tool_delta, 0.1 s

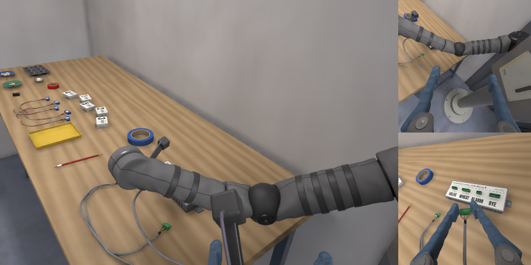R -92 578 698, 17 68 71, 91 17 -38, 29. L 108 330 240, 36 53 76, 93 -24 -28, 124. Camera 680, 3 51 86, 100 -6 0

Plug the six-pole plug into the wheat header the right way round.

R508498499495493529491 L500500500
